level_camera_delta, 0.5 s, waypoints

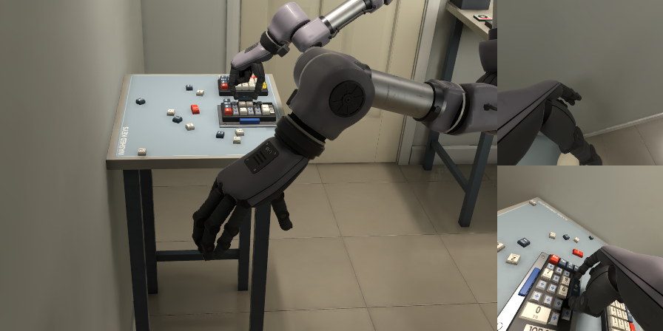R 14 650 1456, 0 100 0, -99 0 11, 19, tips 14 23 124, 22 68 126, 5 45 63, -12 42 56, -28 40 51. L 12 486 651, 0 100 0, 94 0 35, 96, tips 15 12 123, 26 -105 124, 5 -106 125, -16 -106 122, -40 -102 103. Base. Camera 700, 2 51 86, 100 -4 0

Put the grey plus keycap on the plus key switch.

R500502500500500500507t500494500i500506500m500500501r500500500l500500500 L500500500 B500500500
